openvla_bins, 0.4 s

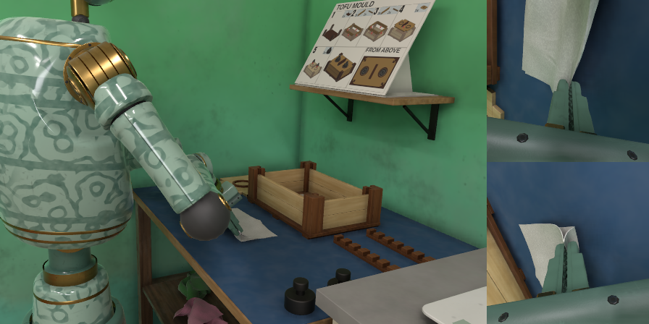R -18 177 1228, 48 76 44, -76 61 -23, 2. L -106 131 1397, 48 76 44, -75 61 -24, 2. Base. Camera 1307, 2 -97 -23

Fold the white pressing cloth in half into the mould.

128 128 128 128 128 128 1 128 128 128 128 128 128 1 128 128 128
